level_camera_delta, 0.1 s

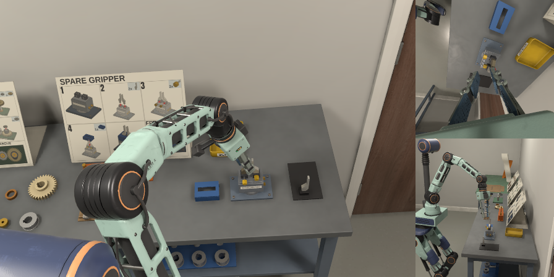R 3 963 732, 25 95 17, -56 0 83, 30. Camera 2002, -8 75 65, 99 10 0

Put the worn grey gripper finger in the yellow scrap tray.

R501495508500519500500
